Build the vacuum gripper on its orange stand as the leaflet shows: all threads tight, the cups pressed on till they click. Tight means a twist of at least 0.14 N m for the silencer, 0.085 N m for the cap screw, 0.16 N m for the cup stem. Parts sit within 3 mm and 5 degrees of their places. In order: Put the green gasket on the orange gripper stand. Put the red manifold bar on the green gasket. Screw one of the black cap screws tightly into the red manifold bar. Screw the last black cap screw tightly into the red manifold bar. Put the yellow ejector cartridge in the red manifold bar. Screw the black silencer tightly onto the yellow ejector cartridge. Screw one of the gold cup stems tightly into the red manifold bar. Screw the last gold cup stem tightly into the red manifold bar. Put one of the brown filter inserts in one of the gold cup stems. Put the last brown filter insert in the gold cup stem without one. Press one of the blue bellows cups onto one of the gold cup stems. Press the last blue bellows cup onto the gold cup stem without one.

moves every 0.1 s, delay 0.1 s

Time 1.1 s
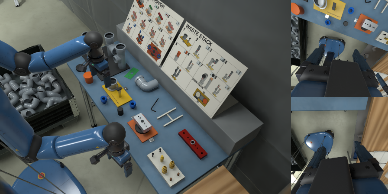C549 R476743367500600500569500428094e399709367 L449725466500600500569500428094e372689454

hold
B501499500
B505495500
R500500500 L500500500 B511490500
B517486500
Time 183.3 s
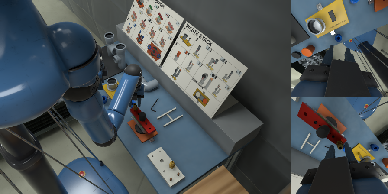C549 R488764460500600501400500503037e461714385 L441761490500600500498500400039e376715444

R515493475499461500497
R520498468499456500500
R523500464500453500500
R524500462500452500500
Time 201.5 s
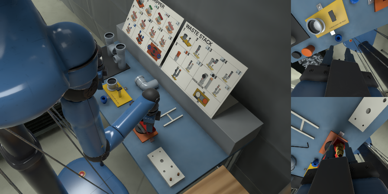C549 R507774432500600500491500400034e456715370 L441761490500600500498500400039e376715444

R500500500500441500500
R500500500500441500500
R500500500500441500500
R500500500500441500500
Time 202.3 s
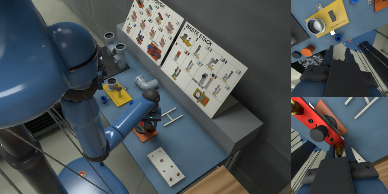C549 R507774432500600500597500524034e456715370 L441761490500600500498500400039e376715444

R500500500500441500500
R500500500500441500500
R499500500500441500500
R499499500500441500500
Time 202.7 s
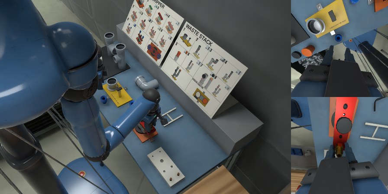C549 R507774432500600500552500586034e456715370 L441761490500600500498500400039e376715444

R500499499500442500473
R500500500500442500500
R500500500501445500466
R500500500501466500500
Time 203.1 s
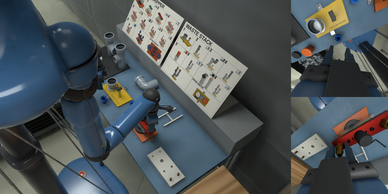C549 R507774432500600500456500590033e456715370 L441761490500600500498500400039e376715444

R500500500500488500500
hold
R500500500500504500500
R500500500500525500500
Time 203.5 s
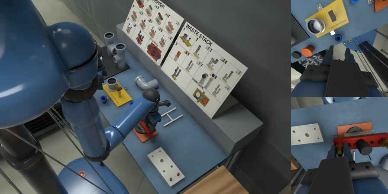C549 R507774432499600500439500579026e456715370 L441761490500600500498500400039e376715444

R500500500500548500500
R500500500500557499500
R500500500500558500500
R500500500500559500500
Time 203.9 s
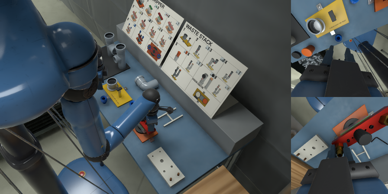C549 R507774432500600500494500600026e456715370 L441761490500600500498500400039e376715444

R500500501500559500500
R500500501500559500500
R500500501500559500500
R500500501500559500500
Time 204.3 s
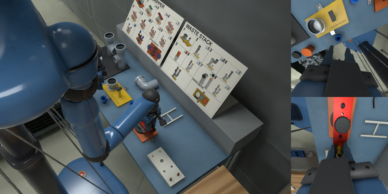C549 R507774432500600500574500567026e456715370 L441761490500600500498500400039e376715444

R500500501500558500500
R500500501500558500500
R500500501500559500500
R501500501500559500500
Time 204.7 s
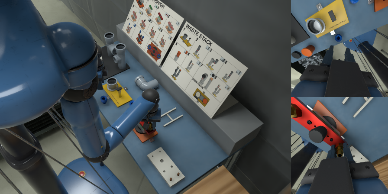C549 R506774432500600500599500484026e456715370 L441761490500600500498500400039e376715444

R501500501500559500500
R501500501500559500500
R501500501500559500500
R501500501500559500500
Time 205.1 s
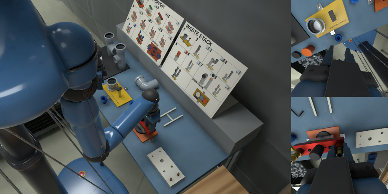C549 R506774432500600500539500408026e456715370 L441761490500600500498500400039e376715444

R501500501500559500500
R501500501500559500500
R501500500500559500500
R501500500500559500500
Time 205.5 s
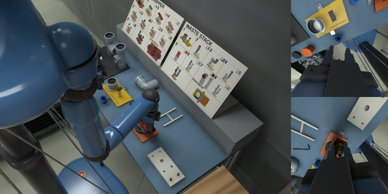C549 R506774432500600500463500407026e456715370 L441761490500600500498500400039e376715444

R501500500500559500500
R501500500500559500500
R501500500500559500500
R501500500500559500500
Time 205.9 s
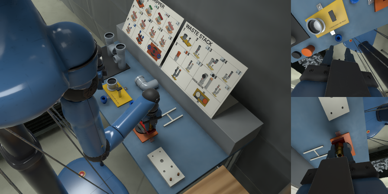C549 R506774432500600500404500471026e456715370 L441761490500600500498500400039e376715444

R500500500500554500514
R500500500500534500508
R500500500500512500500
hold
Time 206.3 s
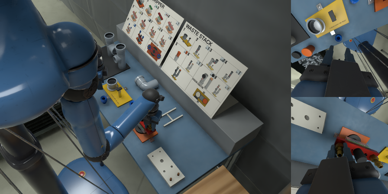C549 R507774432500600500410500543031e456715370 L441761490500600500498500400039e376715444

hold
hold
hold
hold
R500500500500475500500
